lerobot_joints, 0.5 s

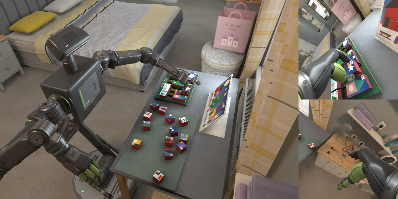R joints 99 94 -59 120 -87 91 -154, 352 -410 1177, 0 -1 -100, 100 0 0, 96, tips 15 -12 123, 21 106 124, 4 106 125, -13 107 122, -28 104 102. L joints 66 56 -80 74 41 -96 108, 497 522 864, -9 9 -99, -1 -100 -9, 41, tips 15 -18 124, 23 -74 126, 6 -73 125, -10 -43 56, -22 -42 51. Torso joints 435. Base. Camera 739 -706 1909, -29 67 -68, 93 36 -4
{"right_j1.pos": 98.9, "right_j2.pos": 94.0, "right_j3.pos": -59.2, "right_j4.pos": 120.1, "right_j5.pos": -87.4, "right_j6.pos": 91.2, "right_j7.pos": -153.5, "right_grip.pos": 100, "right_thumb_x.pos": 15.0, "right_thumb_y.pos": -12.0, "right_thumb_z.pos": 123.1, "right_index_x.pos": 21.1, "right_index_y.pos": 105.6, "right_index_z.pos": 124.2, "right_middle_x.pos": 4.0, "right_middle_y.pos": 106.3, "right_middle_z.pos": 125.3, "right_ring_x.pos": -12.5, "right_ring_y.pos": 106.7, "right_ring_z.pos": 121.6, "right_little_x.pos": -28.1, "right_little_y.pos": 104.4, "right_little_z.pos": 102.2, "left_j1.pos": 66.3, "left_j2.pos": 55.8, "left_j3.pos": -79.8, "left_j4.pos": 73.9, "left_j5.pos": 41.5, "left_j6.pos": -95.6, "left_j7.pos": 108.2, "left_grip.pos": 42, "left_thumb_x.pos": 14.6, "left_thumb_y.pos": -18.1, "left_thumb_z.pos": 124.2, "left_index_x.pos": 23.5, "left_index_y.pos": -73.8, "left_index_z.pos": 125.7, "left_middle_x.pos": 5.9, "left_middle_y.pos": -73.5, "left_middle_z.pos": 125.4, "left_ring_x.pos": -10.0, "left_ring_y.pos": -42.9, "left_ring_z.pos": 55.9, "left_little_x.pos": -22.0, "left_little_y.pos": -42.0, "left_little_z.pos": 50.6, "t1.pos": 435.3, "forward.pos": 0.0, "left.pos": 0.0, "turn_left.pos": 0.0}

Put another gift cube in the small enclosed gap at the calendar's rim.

{"right_j1.pos": 98.8, "right_j2.pos": 94.0, "right_j3.pos": -59.2, "right_j4.pos": 120.1, "right_j5.pos": -87.4, "right_j6.pos": 91.2, "right_j7.pos": -153.5, "right_grip.pos": 100, "right_thumb_x.pos": 14.9, "right_thumb_y.pos": -12.0, "right_thumb_z.pos": 123.1, "right_index_x.pos": 21.1, "right_index_y.pos": 105.6, "right_index_z.pos": 124.3, "right_middle_x.pos": 3.9, "right_middle_y.pos": 106.3, "right_middle_z.pos": 125.3, "right_ring_x.pos": -12.6, "right_ring_y.pos": 106.7, "right_ring_z.pos": 121.6, "right_little_x.pos": -28.2, "right_little_y.pos": 104.3, "right_little_z.pos": 102.2, "left_j1.pos": 63.4, "left_j2.pos": 54.2, "left_j3.pos": -80.2, "left_j4.pos": 71.5, "left_j5.pos": 39.9, "left_j6.pos": -92.2, "left_j7.pos": 109.8, "left_grip.pos": 27, "left_thumb_x.pos": 15.4, "left_thumb_y.pos": -33.0, "left_thumb_z.pos": 121.4, "left_index_x.pos": 23.0, "left_index_y.pos": -66.6, "left_index_z.pos": 124.5, "left_middle_x.pos": 6.5, "left_middle_y.pos": -65.9, "left_middle_z.pos": 123.3, "left_ring_x.pos": -10.1, "left_ring_y.pos": -43.1, "left_ring_z.pos": 55.8, "left_little_x.pos": -21.6, "left_little_y.pos": -42.0, "left_little_z.pos": 50.5, "t1.pos": 435.2, "forward.pos": 0.0, "left.pos": 0.2, "turn_left.pos": 0.0}
